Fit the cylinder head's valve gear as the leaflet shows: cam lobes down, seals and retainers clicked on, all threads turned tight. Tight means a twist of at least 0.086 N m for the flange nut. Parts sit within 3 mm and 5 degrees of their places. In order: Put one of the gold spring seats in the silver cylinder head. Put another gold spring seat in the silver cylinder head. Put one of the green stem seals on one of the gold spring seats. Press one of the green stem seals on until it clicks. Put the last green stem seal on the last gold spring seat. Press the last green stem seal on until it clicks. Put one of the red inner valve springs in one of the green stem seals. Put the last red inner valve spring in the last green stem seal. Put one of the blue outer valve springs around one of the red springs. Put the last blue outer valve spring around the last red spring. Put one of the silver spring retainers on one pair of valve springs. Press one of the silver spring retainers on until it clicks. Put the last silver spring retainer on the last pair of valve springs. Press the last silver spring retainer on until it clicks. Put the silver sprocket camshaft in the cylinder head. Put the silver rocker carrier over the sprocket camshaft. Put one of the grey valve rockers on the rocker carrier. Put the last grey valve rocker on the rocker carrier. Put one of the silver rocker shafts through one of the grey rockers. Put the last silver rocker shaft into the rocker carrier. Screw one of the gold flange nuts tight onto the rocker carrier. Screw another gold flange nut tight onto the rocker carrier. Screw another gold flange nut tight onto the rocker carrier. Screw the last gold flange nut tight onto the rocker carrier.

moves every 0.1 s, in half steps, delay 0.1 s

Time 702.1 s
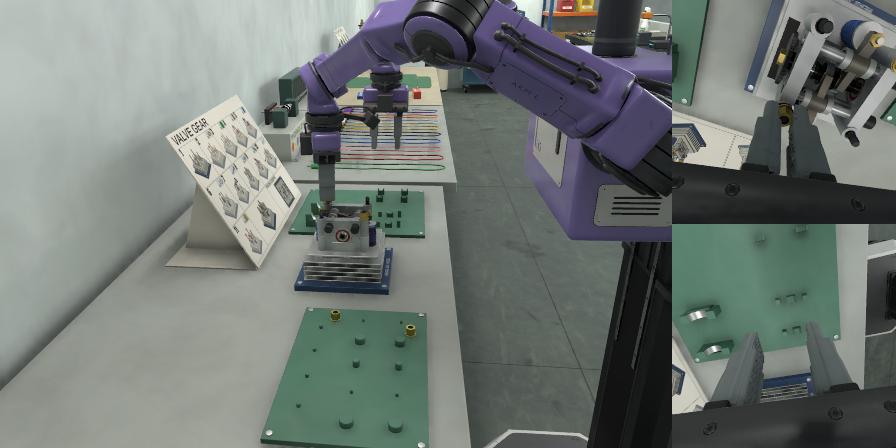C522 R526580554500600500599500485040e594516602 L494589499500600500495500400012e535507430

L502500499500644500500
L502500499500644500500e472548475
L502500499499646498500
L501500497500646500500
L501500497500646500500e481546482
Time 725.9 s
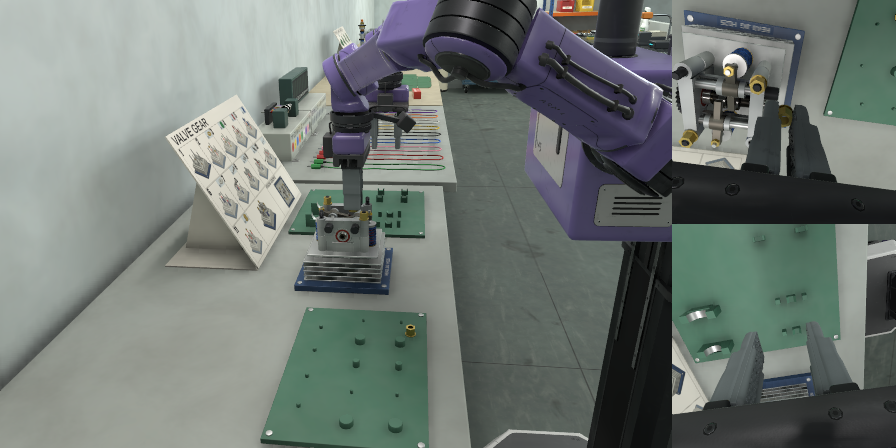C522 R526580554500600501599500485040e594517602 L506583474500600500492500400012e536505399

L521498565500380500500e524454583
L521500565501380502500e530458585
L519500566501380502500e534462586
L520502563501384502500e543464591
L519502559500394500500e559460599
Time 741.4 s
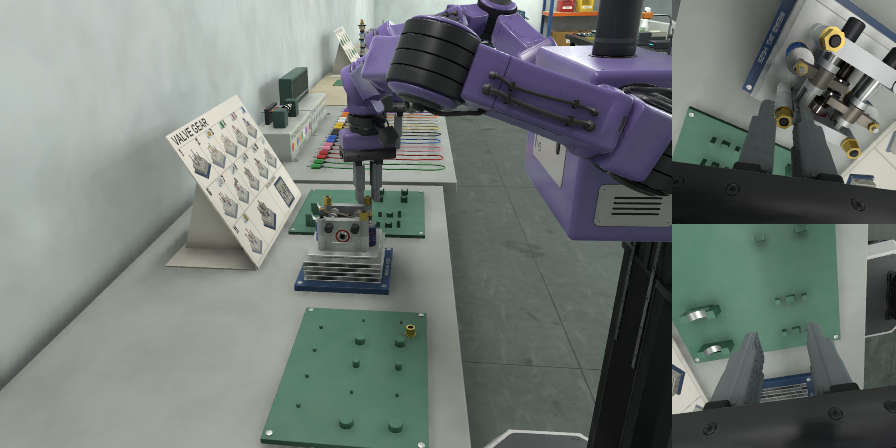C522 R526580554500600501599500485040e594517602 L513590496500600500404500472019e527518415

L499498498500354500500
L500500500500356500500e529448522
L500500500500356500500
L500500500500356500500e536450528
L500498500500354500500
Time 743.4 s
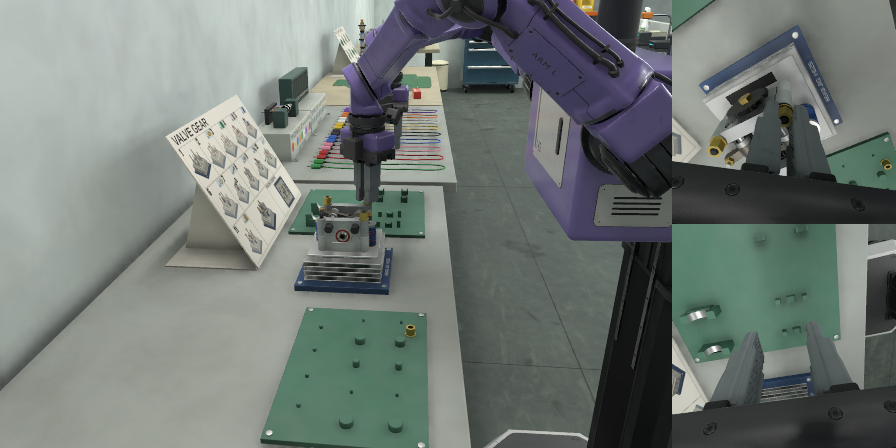C522 R526580554500600500599500485040e594517602 L512590496499600500559500419012e543496428

L502500499499646498500
L502500499499646498500e456558462
L502500499500646500500
L504500498499646498500e463560468
L503500497499646498500
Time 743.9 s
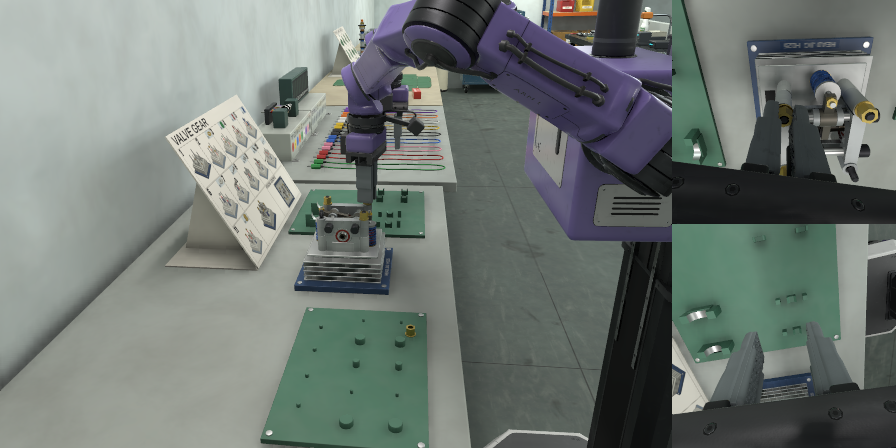C522 R526580554500600500599500485040e594517602 L512590497499600500455500411012e533507420

L503500497499646498500e470560476
L503500497499646498500
L501500497500646500500e477560482
L500500496500648500500
L500500496500646500500e481564486
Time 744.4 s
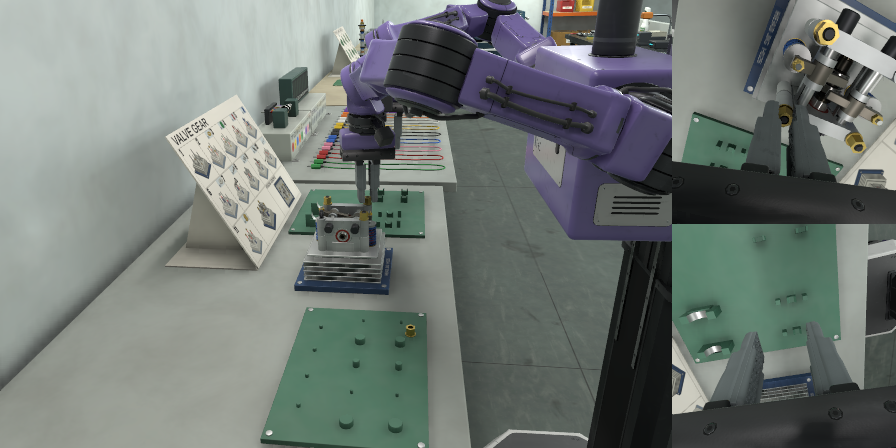C522 R526580554500600500599500485040e594517602 L513590497500600500400500502012e527519415

L500500496500646500500
L500500496500646500500e487558495
L498500496500646500500e490558496
L498500496500646500500
L498500496500646500500e493560499
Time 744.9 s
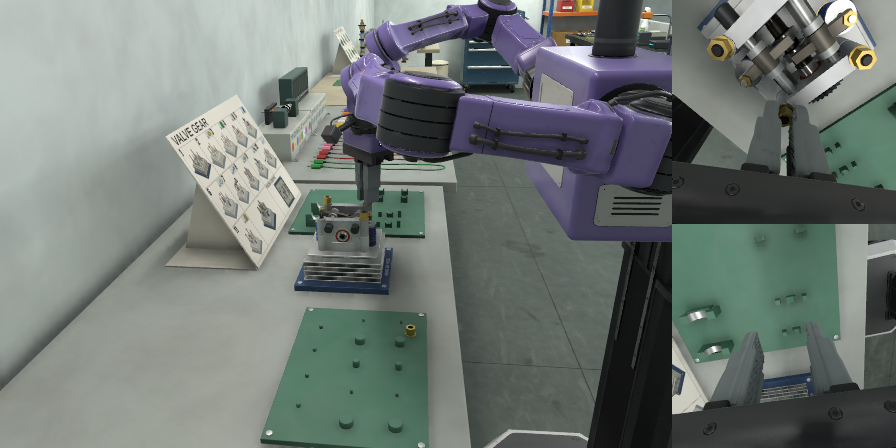C522 R526580554500600500599500485040e594517602 L513590497500600500458500591012e524532413

L498500496500646500500
L499500498500646500500e495558504
L499500498500644500500e500560504
L499500498500644500500
L499500498500646500500e503556507
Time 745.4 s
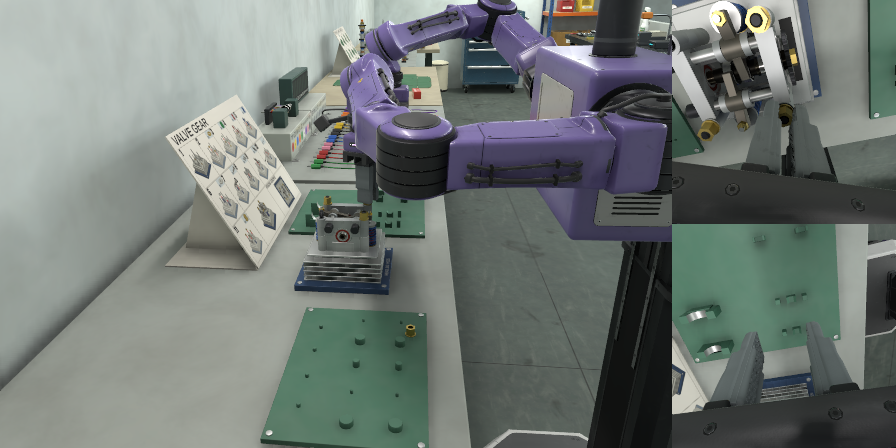C522 R526580554500600501599500485040e594517602 L513590497500600500563500578012e523544414

L499500498500646500500
L499500498500646500500e507560512
L500500500500646500500
L500500500502638499500e511558517
L500500500502596499500
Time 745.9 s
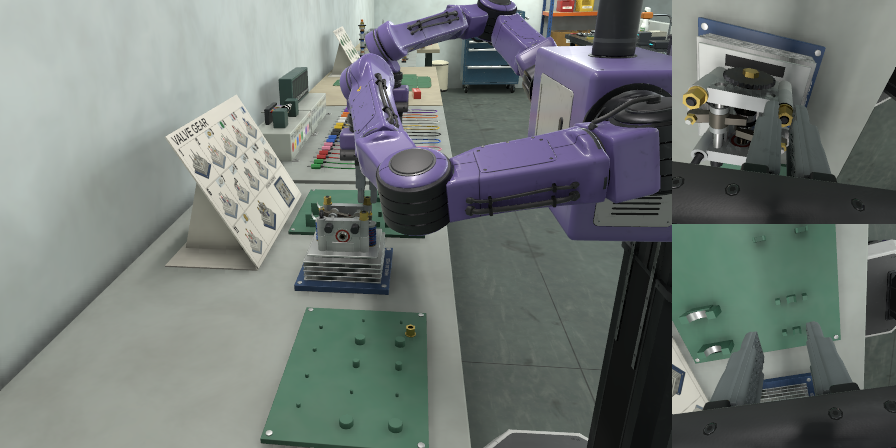C522 R526580554500600500599500485040e594517602 L513590496500600499598500478012e524557416

L500500500502548499500
hold
hold
L500500500500500500500
L500500500500500500510
L500500500500496500507
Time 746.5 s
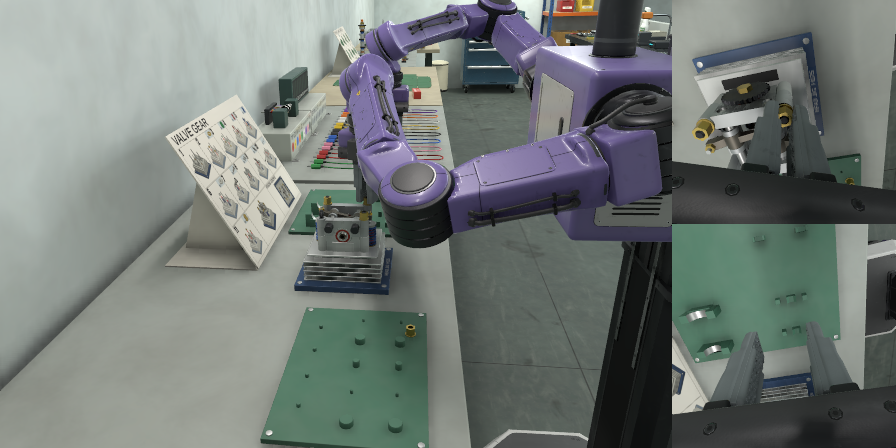C522 R526580554500600501599500485040e594517602 L513590496500600500586500449012e525562418

L502500499500484500500
L502500499500442500500
L502500499500398500500e492462486
L500498500500368500500
L499498498500358500500e492448486
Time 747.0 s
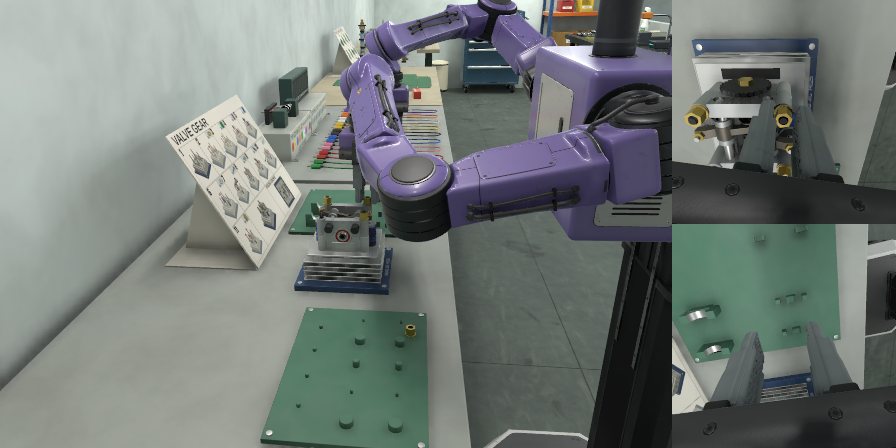C522 R526580554500600501599500485040e594517602 L513590496500600500597500476019e524558416

L497498499500354500500
L500500500500354500500e496448486
L500500500500354500500
L502500499500356500500e500450494
L500498500500354500500
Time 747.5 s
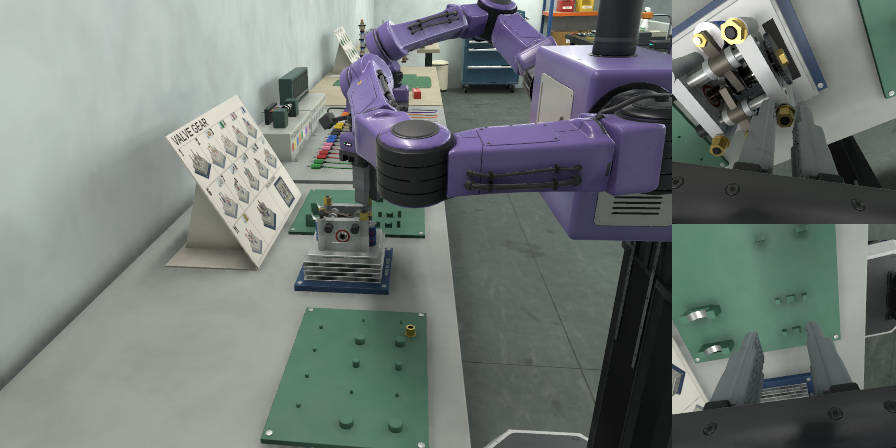C522 R526580554500600501599500485040e594516602 L513590496500600500565500576019e523546414

L500498500500354500500e503450497
L500498500500354500500
L500500500500356500500e507446501
L500498500500356500500e509444501
L500500500500354500500
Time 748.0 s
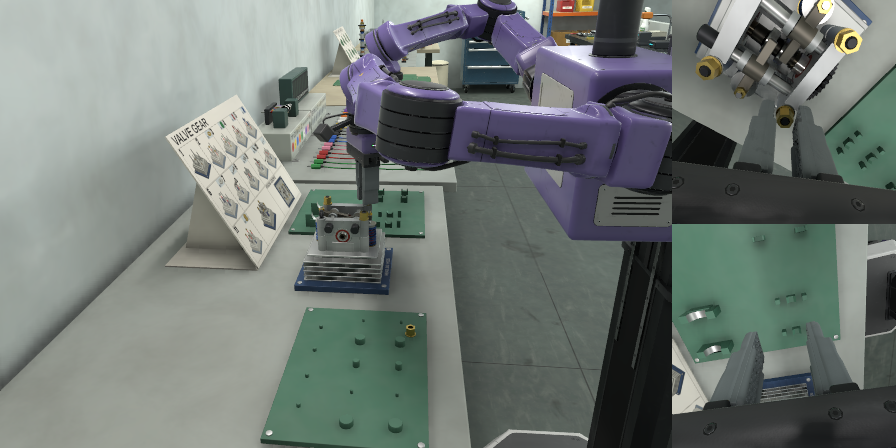C522 R526580554500600501599500485040e594517602 L513590496500600500460500592019e523533413

L500500500500354500500e513446505
L500500500500354500500
L502498499500354500500e517448508
L500498500500354500500
L500498500500356500500e521446515
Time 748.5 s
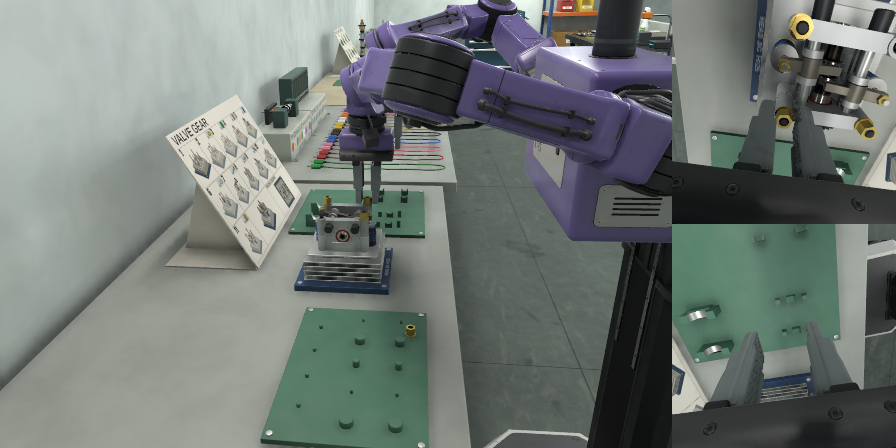C522 R526580554500600501599500485040e594517602 L513590497500600500400500505019e526521415

L500500500500356500500
L499500498500354500500e527446519
L500500500500354500500
L500498500500354500500e532448524
L500498500500356500500
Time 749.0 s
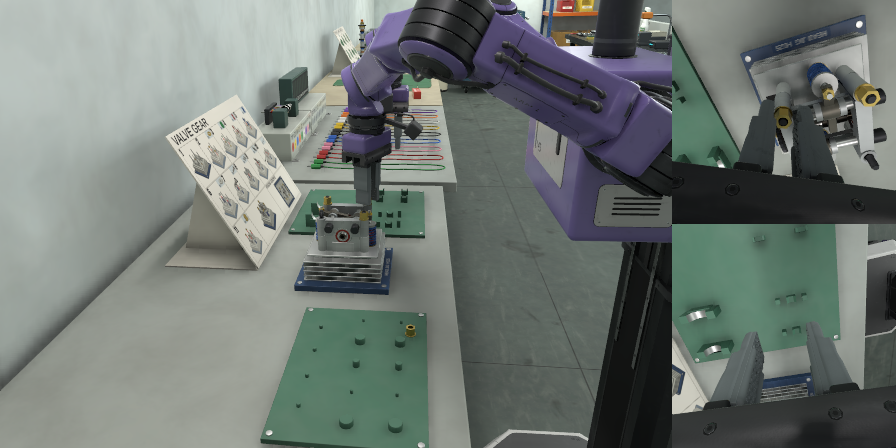C522 R526580554500600501599500485040e594517602 L513590496500600500452500412019e532508419

L500498500500356500500e537450532
L499500498500354500500
L499500498500354500500e544456538
L500500500501362502500
L500498500501404502500
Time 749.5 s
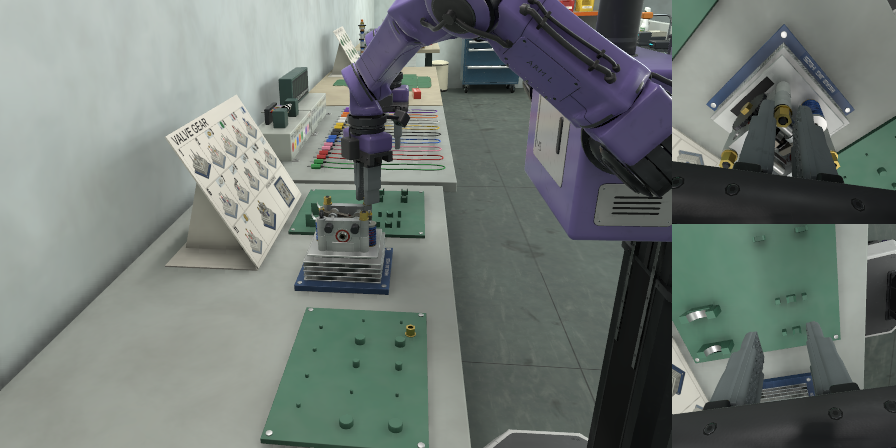C522 R526580554500600501599500485040e594516602 L513590496500600500557500418019e541497427

hold
hold
hold
hold
L500500500500506500488
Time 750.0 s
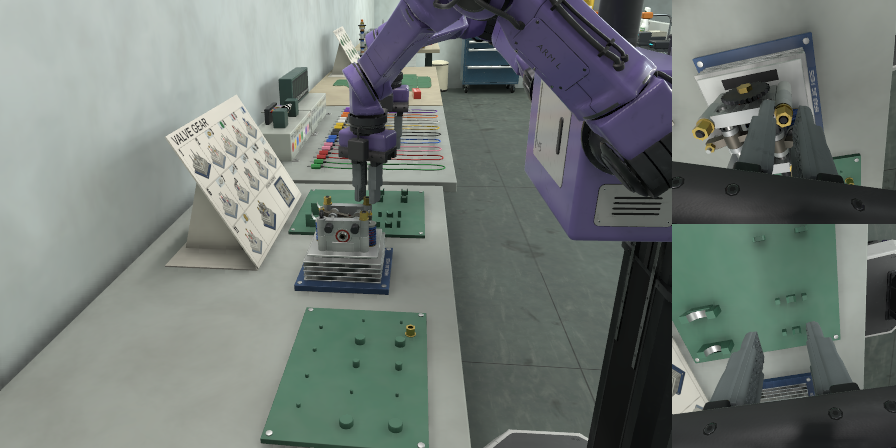C522 R526580554500600501599500485040e594517602 L513590496499600500586501449019e546493431

L500500500500516500500
L502500499500558500500e475520478
L502500499500602500500
L502500499499632498495e452544458
L502500499499644498500
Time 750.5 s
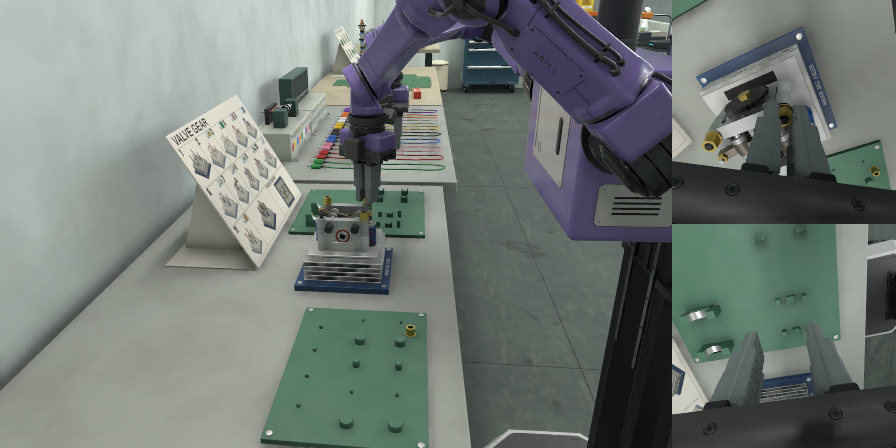C522 R526580554500600500599500485040e594517602 L512590496499600500567501426012e542496428

L502500499499648498500e452554459
L502500499499648498500
L502500499499648498500e459560465
L504500498501646497500
L503500497501646497500e467562473
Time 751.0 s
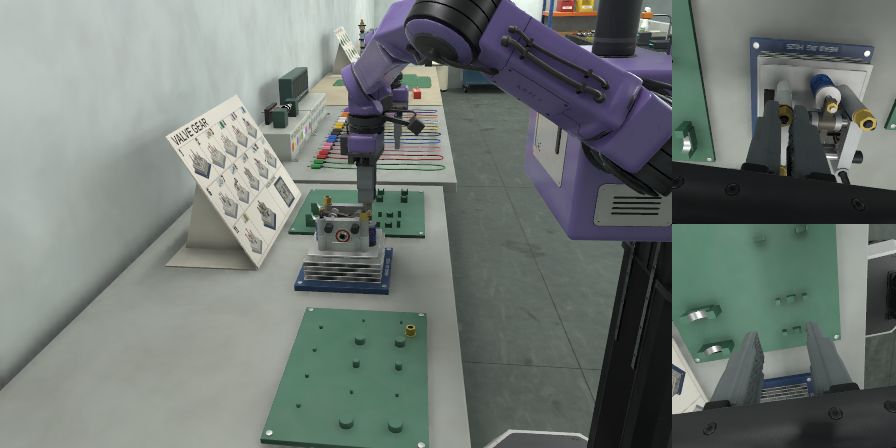C522 R526580554500600500599500485040e594517602 L512590497500600500464500407012e533507420

L503500497500646500500
L503500497500648500500e474562480
L501500497500648500500
L500500496500648500500e479562485
L500500496500646500500
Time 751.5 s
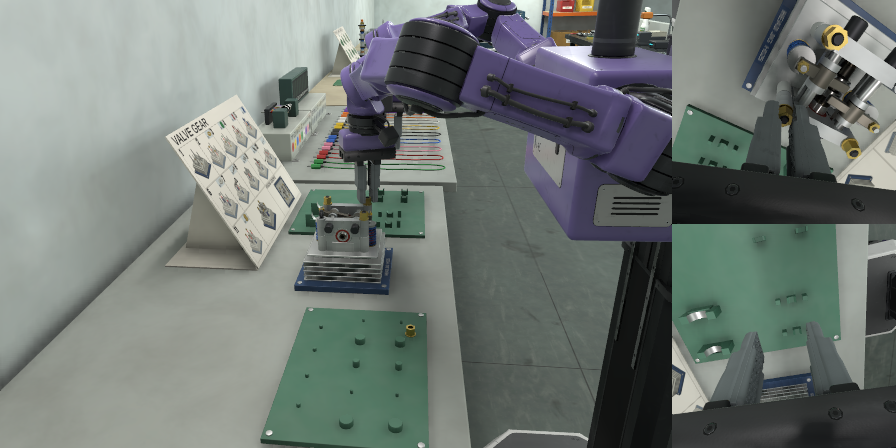C522 R526580554500600500599500485040e594517602 L513590497500600500400500492012e527520415

L500500496500646500500e483564492
L500500496500646500500
L498500496500648500500e490560496
L498500496500646500500
L498500496500646500500e494558500
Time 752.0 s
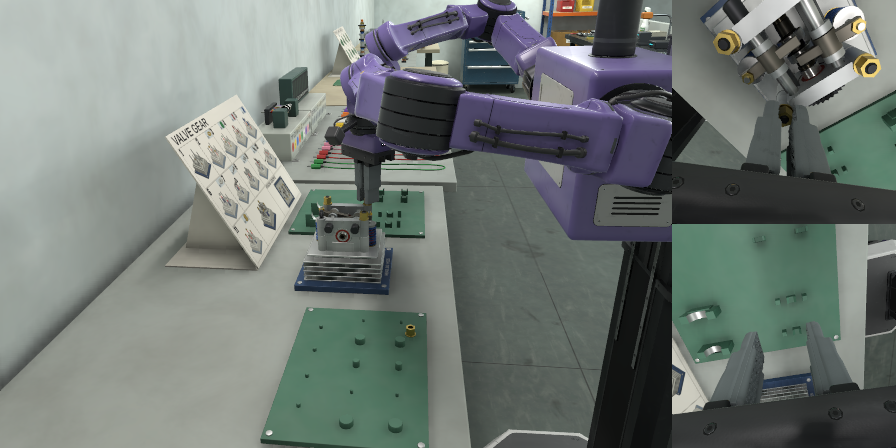C522 R526580554500600500599500485040e594517602 L513590497500600500450500586012e524532413

L498500496500646500500
Re498502501 L499500498500646500500e497562503
L499502498500646500500
L497502499500648500500e502564510
L497502499500648500500
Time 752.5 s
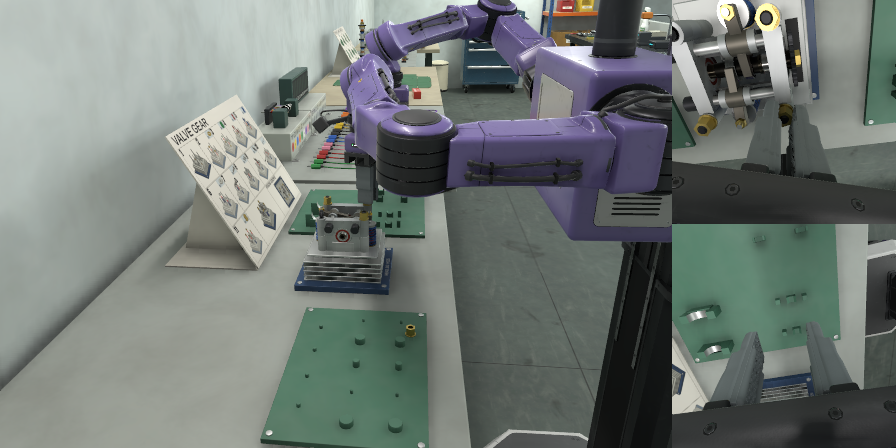C522 R526580554500600501599500485040e594517603 L513590497500600500556500583012e523545414

L499502498500646500500e506558508
L500502500502642499500
L500502500502628499500e508552509
L500502500502610499500
L500502500500582500500
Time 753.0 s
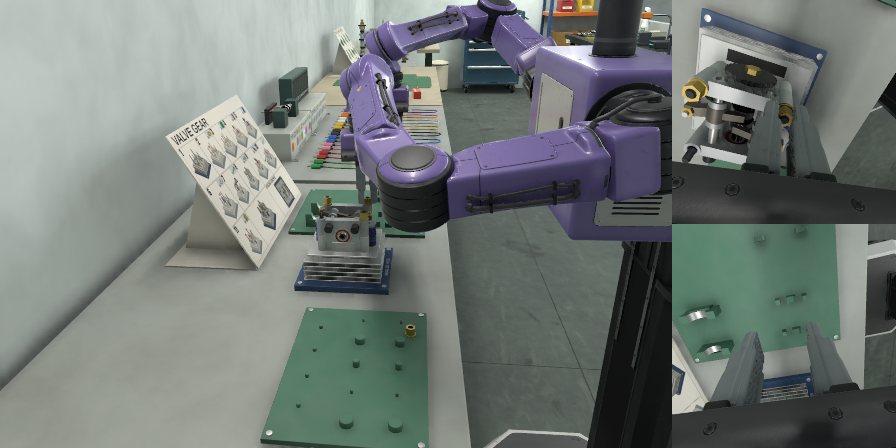C522 R526580554500600500599500485040e594517603 L513590496500600500599500489012e524557416

L500502500500558500500e506526508
L500500500500532500500
hold
L500500500500506500500
hold
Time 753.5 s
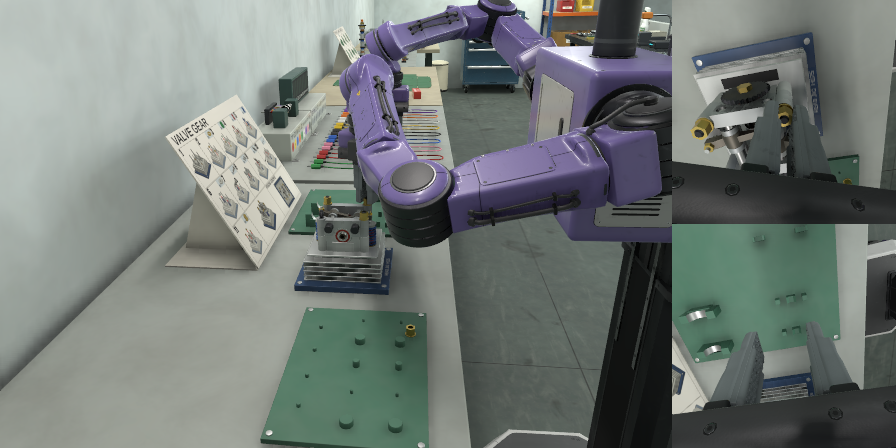C522 R526580554500600501599500485040e594517603 L513590496500600500587500450012e525561418

hold
L500500500500502500510
hold
hold
L502500499
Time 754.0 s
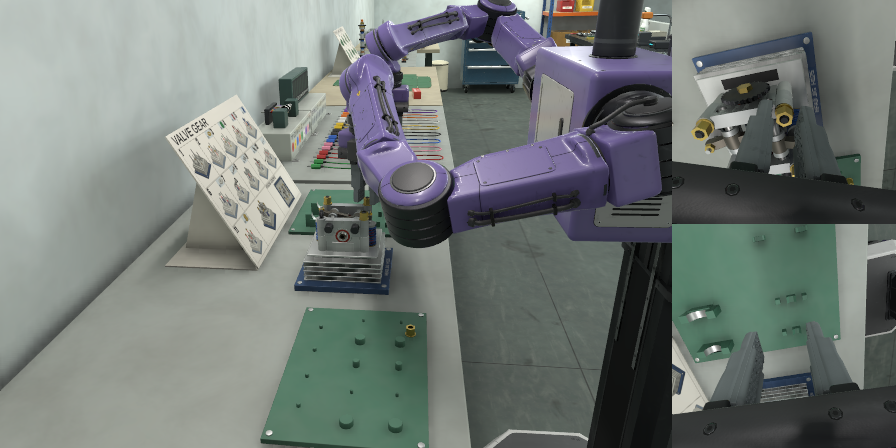C522 R526580554500600501599500485040e594517603 L512590496500600500586500449022e525561418

hold
hold
hold
L500470500
L500442496500496500500
L503430481500476500500
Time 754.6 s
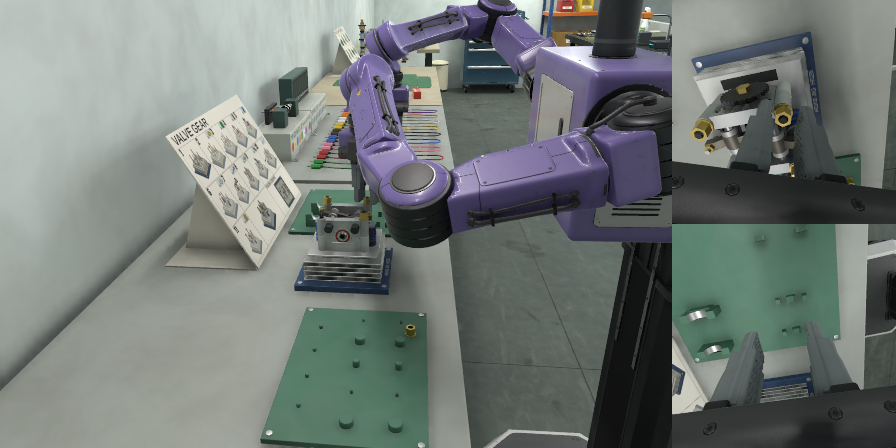C522 R526580554500600501599500485040e594517603 L513589496500600500586500449022e525561418

L509442464500452500500
L513468443500422500500e497446436
L515490427500398500500e503456420
L515504418500382500500e510462407
L517510412500378500500e518460403
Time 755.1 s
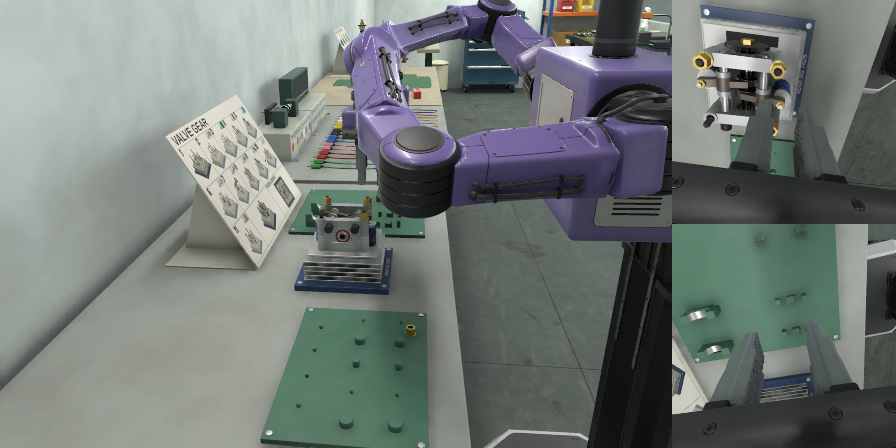C522 R526580554500600500599500485040e594517603 L514579488499600500599501488022e523547408

L517512412500376500500e525460400
L517516412500376500500e531462404
L517522417500376500500e535470409
L516530419501376497500e540478414
L515540422499376498500e541486422
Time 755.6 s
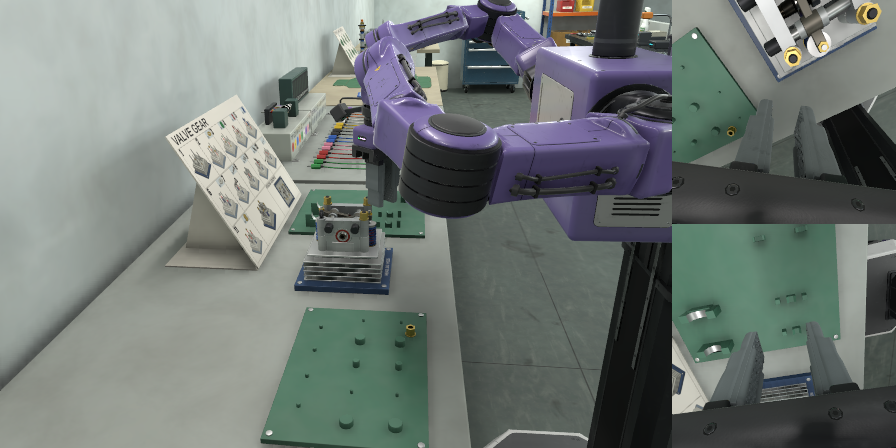C522 R526580554500600500599500485040e594517603 L518582469499600500568501573022e528539386

L516546426499376498500e542492430
L515550428500376500500e544494436
L513552429500378500500e547498437
L513554429500378500500e550502438
L515556428499378498500e551508441
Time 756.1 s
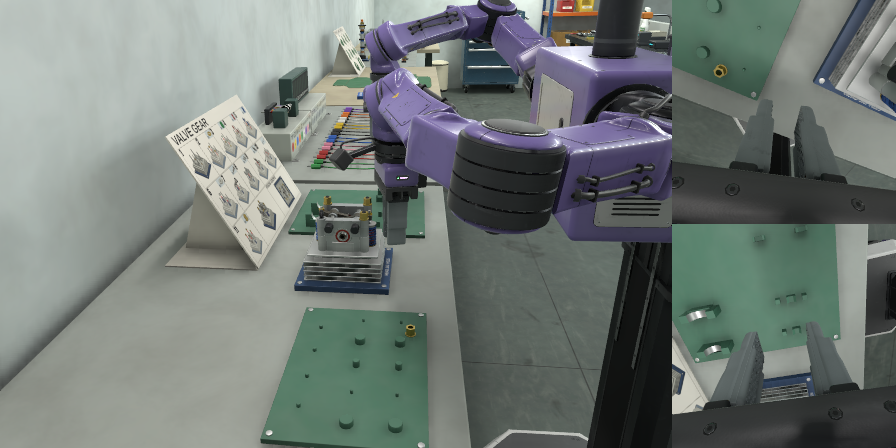C522 R526580554500600500599500485040e594517603 L521592452499600500480500598022e538537370

L516554430499376498500e554514442
L514552431500378500500e556514448
L513550434500382500500e555516455
L512546441500394500500e551514461
L509532459499428498500e536510472
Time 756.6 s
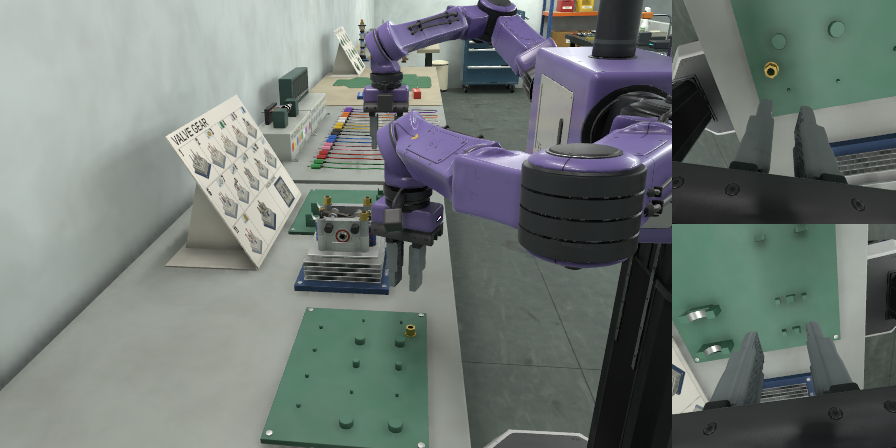C522 R526580554500600500599500485040e594517603 L524604437500600500409500542022e550540357

hold
L502504495
L500500500498498501500
hold
hold
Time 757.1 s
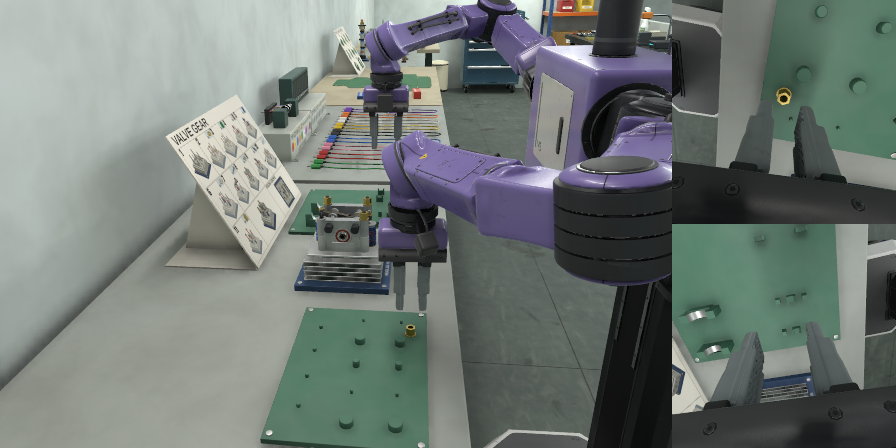C522 R526580554500600501599500485040e594517603 L525608432501600500401501511022e555541354

hold
L500528500500504500500
L500556500
L500566500502504499500
L502552499
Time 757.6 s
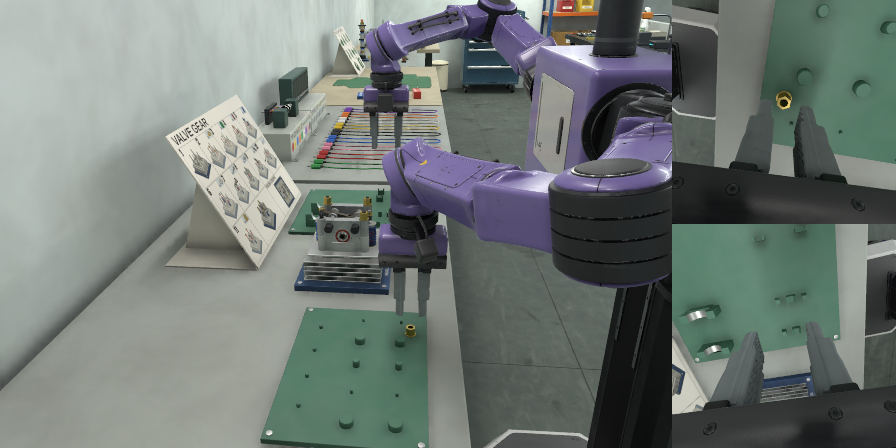C522 R526580554500600501599500485040e594517603 L525612432500600499401500513022e554543355

L500530500
hold
hold
hold
L500500500500500500485
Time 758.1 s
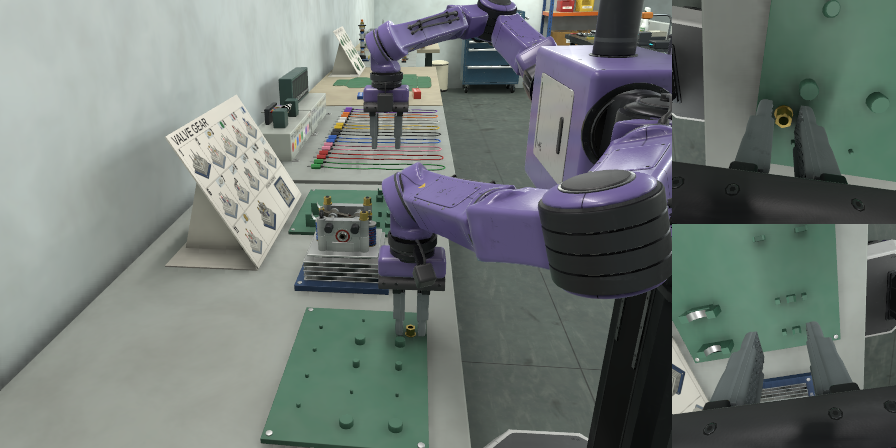C522 R526580554500600501599500485040e594517603 L525619432501600500401500513022e553545355

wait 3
L502500499500500500495
hold
hold
L500500500
hold
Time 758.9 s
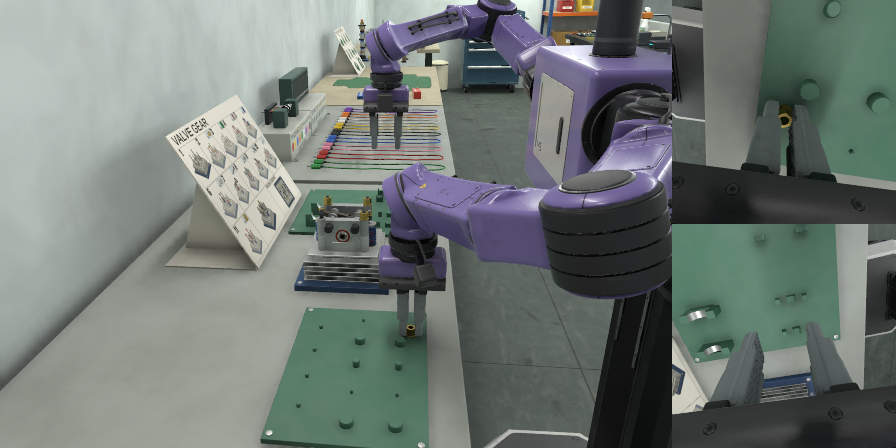C522 R526580554500600501599500485040e594517603 L525619432501600500401500513012e554545355

hold
L500470500
L498438501
L493414509500494500500e500474500
L488410518500480500500
L480422530500448500500
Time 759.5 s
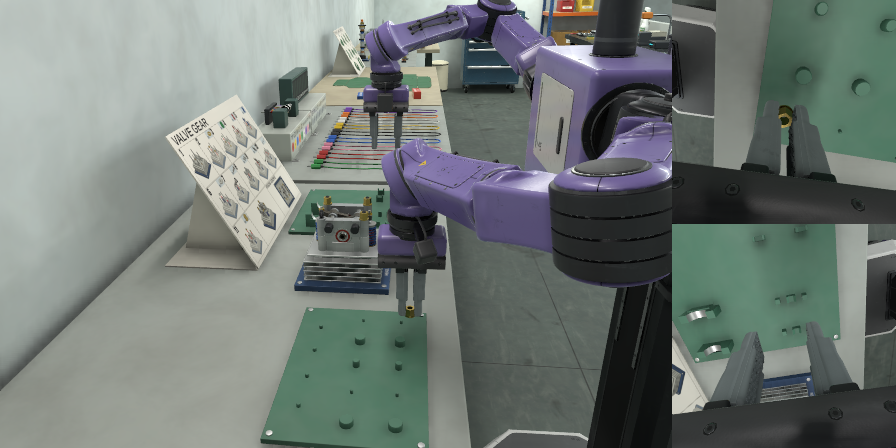C522 R526580554500600501599500485040e594517603 L525609432500600500401500511012e554542354

L473440540500414500500
L465456550499392498500e450460547
L461464558500382500500e449456554
L460466560500380500500e451456558
L458466561501380502500e458450559
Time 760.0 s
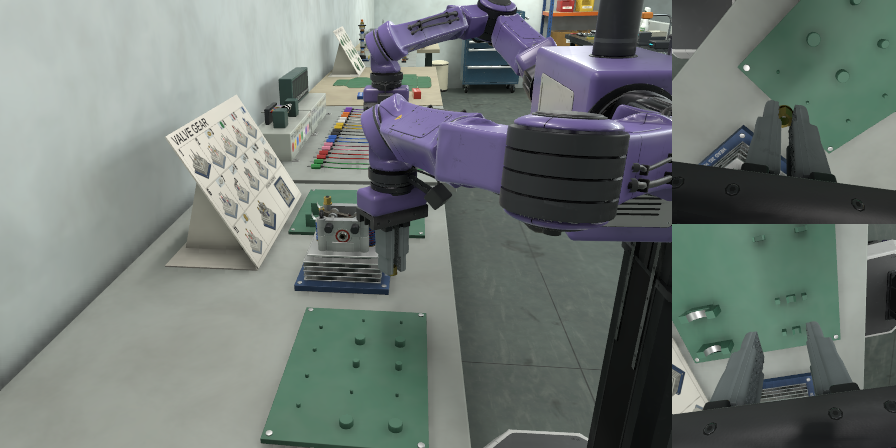C522 R526580554500600501599500485040e594517603 L518597442500600500417500445012e546533362

L458468561500380500500e461450562
L458468561500380500500e466448564
L458468561500380500500e473446566
L458466561501380502500e479446568
L458468561501380502500e484446570
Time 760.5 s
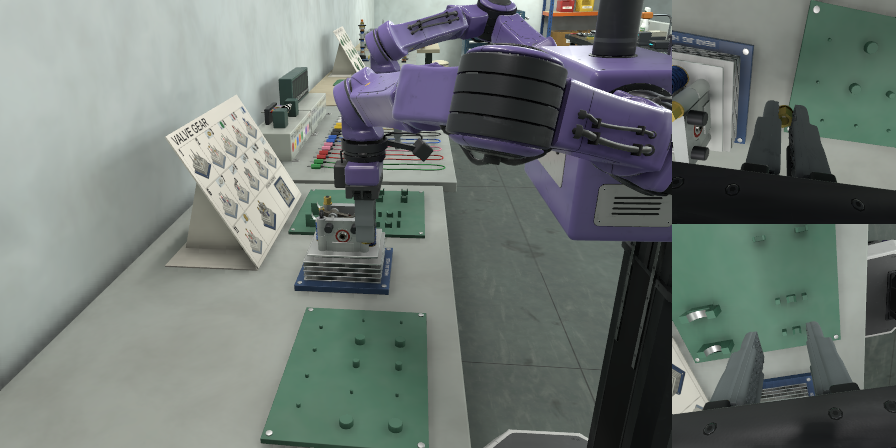C522 R526580554500600501599500485040e594517603 L509590456501600499493499400012e537522377

L458470561501380502500e487446573
L457474562501380502500e490450578
L457480562501380502500e493456581
L457486564501380502500e498456588
L457492564501382502500e512442606
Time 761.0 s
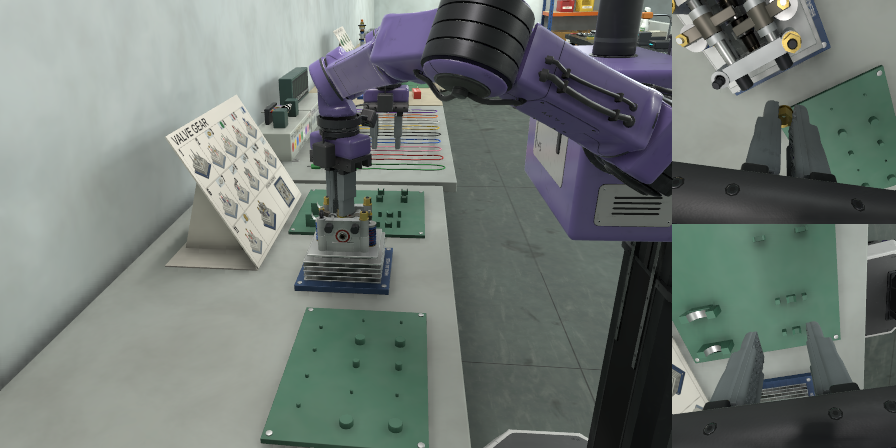C522 R526580554500600501599500485040e594517603 L499584470500600500576499435012e534510394

L458496561501388502500e528430623
L461500556501398502500e537436628
L471502538501430502500e532458595
L484506518e521478554
L494508502e512488523
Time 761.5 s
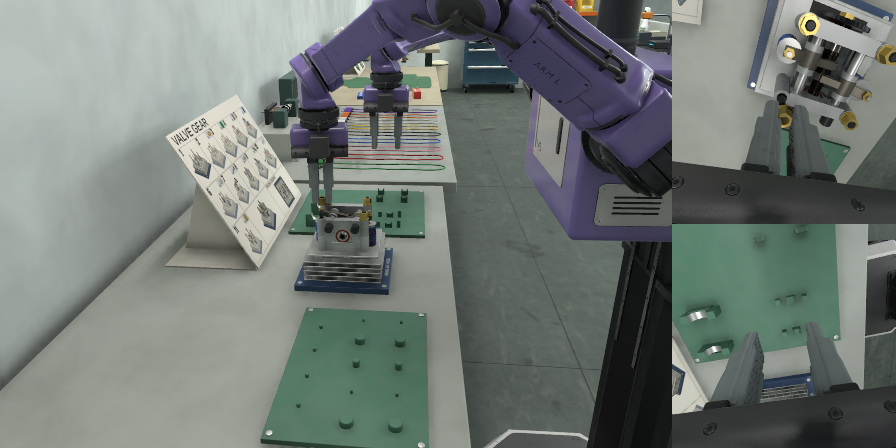C522 R526580554500600501599500485040e594517603 L491584482500600499600500502012e539498419

Le507492512
hold
hold
L501502502500500500500
hold
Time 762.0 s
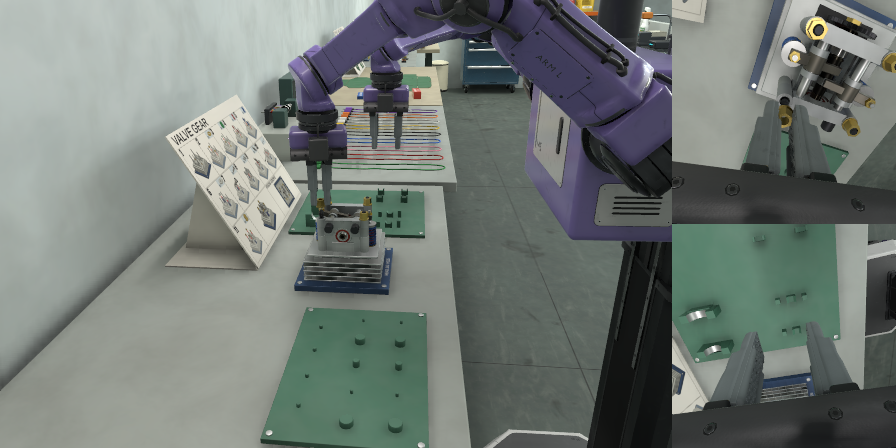C522 R526580554500600501599500485040e594517603 L491584481500600500600500504012e541496422

hold
L501502497
L502506499e506496508
L502510499e508494514
L500512500e507496517
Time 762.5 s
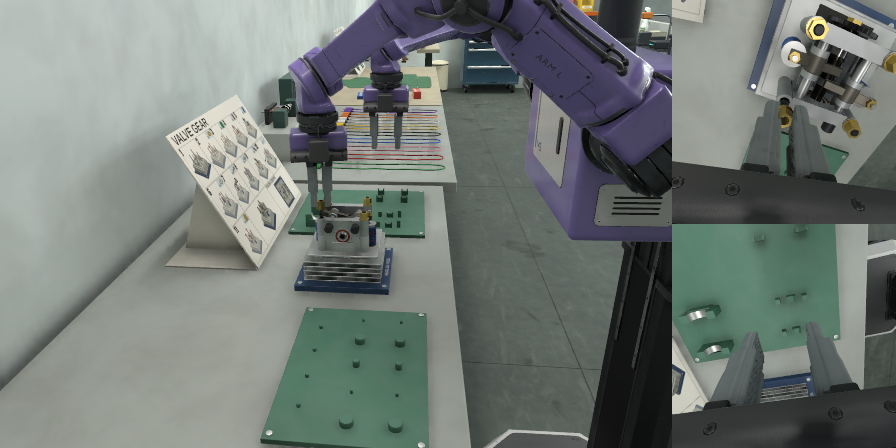C522 R526580554500600501599500485040e594517603 L491585481500600500600500504012e541496422

L500514500e506498515
L500514500e504498516
L500514500e506498515
L500510500e505498513
L500506500e504498509
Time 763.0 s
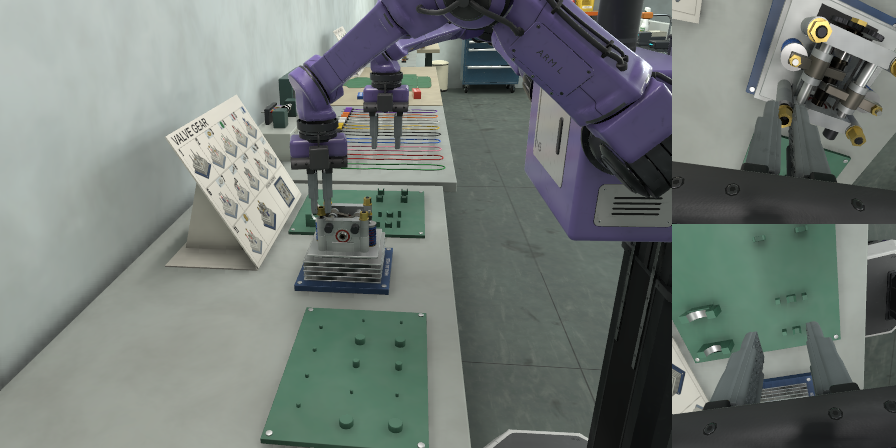C522 R526580554500600501599500485040e594517603 L491588482500600500600500504012e542496426

hold
hold
hold
L499502498500534500500e501500502
L499502498500572500500
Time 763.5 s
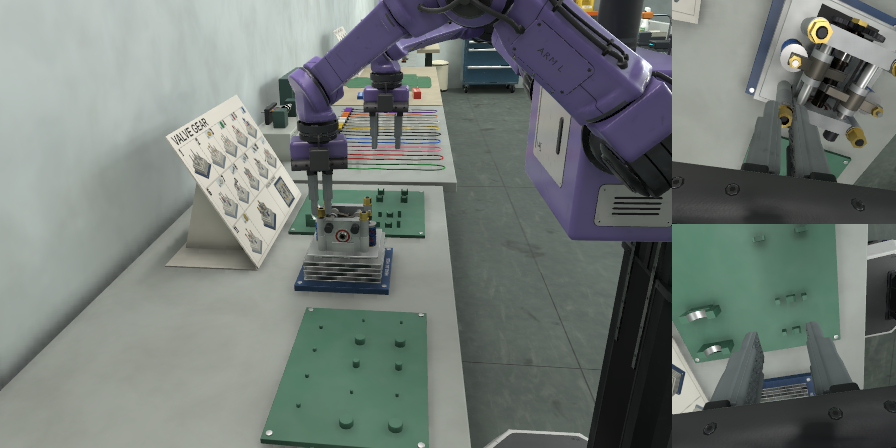C522 R526580554500600501599500485040e594517603 L491589482500600500600500503012e543495427

L500502500500610500500
L500502500500630500500
L500502500500642500500e466534451
L500502500500646500500
L500502500500646500500
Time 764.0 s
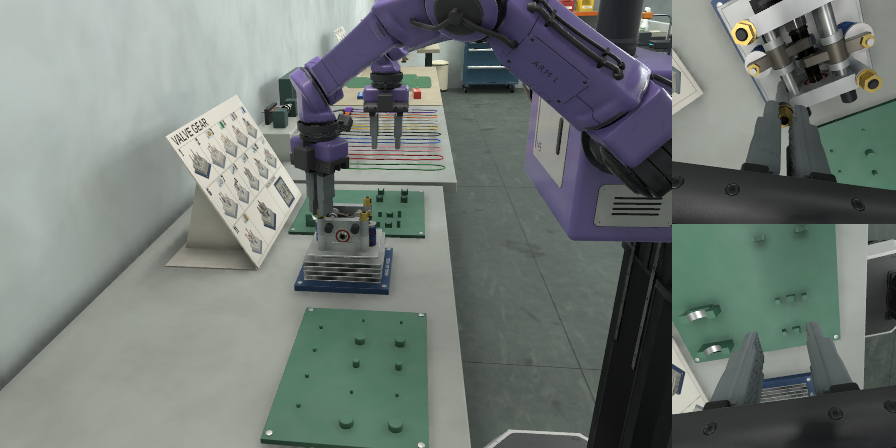C522 R526580554500600501599500485040e594517603 L491589482500600500566500425012e539499422

L500502500500646500500e466546456
L500502500500648500500
L500502500500648500500
L499502498499648498500e473552466
L501502497499646498500
